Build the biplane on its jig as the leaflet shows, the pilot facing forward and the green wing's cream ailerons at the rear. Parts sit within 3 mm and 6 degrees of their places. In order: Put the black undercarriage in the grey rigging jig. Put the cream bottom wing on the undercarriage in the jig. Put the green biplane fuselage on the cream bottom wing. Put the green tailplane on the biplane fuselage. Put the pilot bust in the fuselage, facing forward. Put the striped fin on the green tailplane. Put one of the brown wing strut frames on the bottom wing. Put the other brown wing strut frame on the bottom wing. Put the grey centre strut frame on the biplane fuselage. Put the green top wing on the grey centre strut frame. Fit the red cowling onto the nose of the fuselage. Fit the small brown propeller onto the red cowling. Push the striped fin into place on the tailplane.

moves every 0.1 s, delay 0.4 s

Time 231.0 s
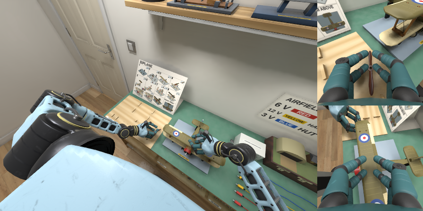C552 R547644301452574547570500572014t519485631i519515631m481515631r481485631e590609201 L494670330578556529535500406007t519512631i519489631m481489631r481514632e407578310 E533552

Lr500491496
hold
Lm500507497r500491496
hold
Lr500491497
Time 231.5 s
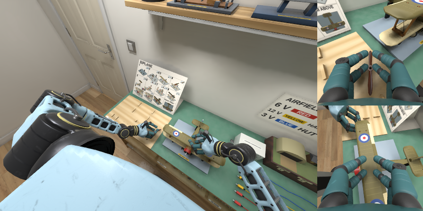C552 R547644301452574547570500572014t519485631i519515631m481515631r481485631e590609201 L494670330578556529535500406007t519512631i519489631m481488631r481513632e407578310 E533552

Rm500502500
hold
hold
Rm500502501
hold
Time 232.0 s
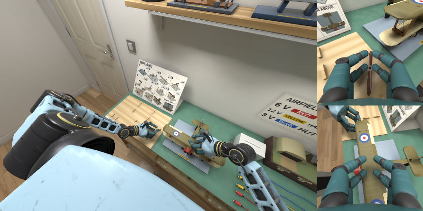C552 R547644301452574547570500572014t519485631i519515631m481515631r481485631e590609201 L494670330578556529535500406007t519512631i519489631m481488631r481512631e407578310 E533552

hold
hold
L495494494m500508496r500491496
L489488488
Rr500498502 L484483482503502500500
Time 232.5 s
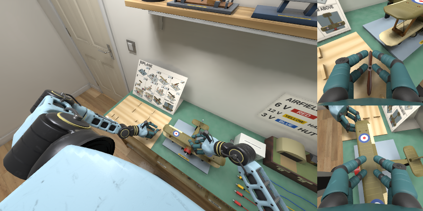C552 R547644301452574547570500572014t519485631i519515631m481515631r481485631e590609201 L494670330578556529535500406007t519512631i519489631m481488631r481512631e407578310 E533552

L483481479506503499500
L489484477511506498500m500509497
L496487477516508498500
Rr500497501 L503492477519509498500
L507495478521509498500r500492497
